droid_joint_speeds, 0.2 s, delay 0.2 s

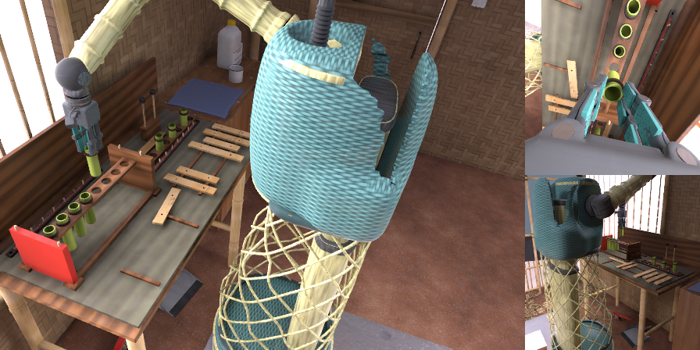R joints 119 3 57 98 119 60 -9, 651 188 328, -1 -1 -100, 100 -4 -1, 29. Torso joints 827. Base. Camera -59 1007 1084, 16 -75 -64, -95 -28 10

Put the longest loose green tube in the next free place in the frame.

[-0.04, -0.03, -0.02, -0.02, -0.03, -0.03, 0.02, 0.79, 0.000, 0.000, 0.000, 0.00]
